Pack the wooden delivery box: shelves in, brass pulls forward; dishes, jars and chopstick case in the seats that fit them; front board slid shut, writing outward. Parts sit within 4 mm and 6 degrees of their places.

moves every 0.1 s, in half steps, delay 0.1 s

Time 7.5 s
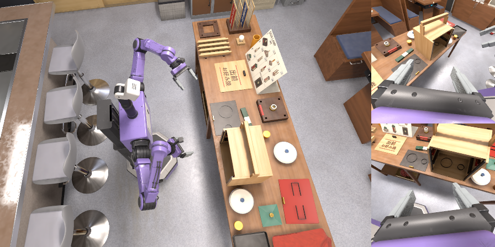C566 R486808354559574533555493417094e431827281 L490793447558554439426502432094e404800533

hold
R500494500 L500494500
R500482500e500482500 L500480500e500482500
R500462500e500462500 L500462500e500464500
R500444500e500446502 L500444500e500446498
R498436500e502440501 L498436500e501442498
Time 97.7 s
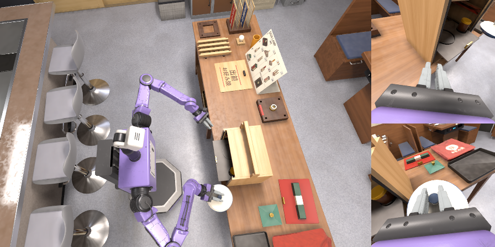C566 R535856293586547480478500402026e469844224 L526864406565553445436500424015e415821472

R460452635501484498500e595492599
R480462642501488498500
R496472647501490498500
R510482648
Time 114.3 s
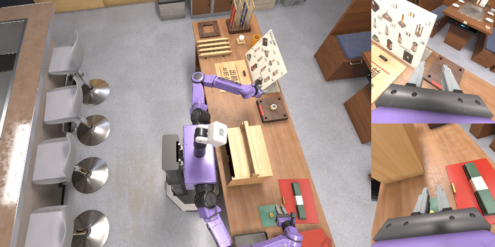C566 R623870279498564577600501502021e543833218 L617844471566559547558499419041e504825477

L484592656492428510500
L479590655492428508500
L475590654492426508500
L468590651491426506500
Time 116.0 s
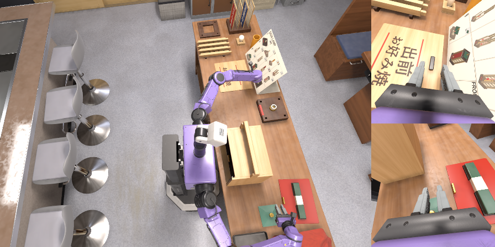C566 R623870279498564577600501502021e543833218 L603883536490571570599500513041e534815472

L497550531
L496562536500500498500
L497560530
L497550521
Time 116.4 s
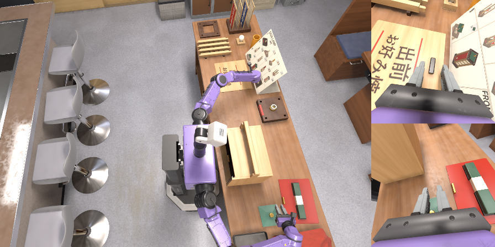C566 R623870279498564577600501502021e543833218 L603891541490571570599500514041e537819470

L497536513
L499524506
L499512504
hold
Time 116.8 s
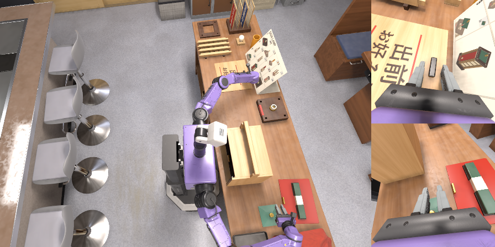C566 R623870279498564577600501502021e543833218 L602897543491571570599500514041e541822469

hold
L500500500500500500460
L500500500500500500460
L500500500500500500467
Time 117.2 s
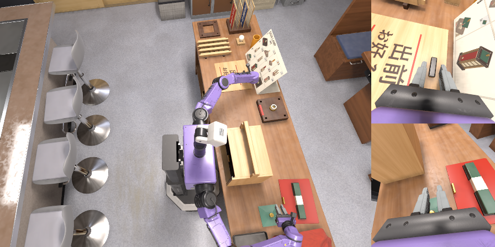C566 R623870279498564577600501502021e543833218 L602898544491571570599500514018e541823469

hold
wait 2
R517512502 L500480500
R538524503 L500460498
R571546504 L503440485501502496500
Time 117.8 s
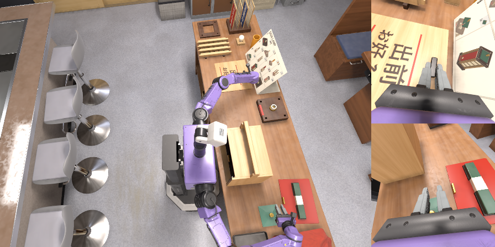C566 R624870279498564577600500502021e543833218 L602897544491571570599499514015e541823469

R592562505 L506426466502502491500
R590564505500500498500 L512408438502504483500
R574552507 L515392414503506477500
R544530504 L517380397503508470500
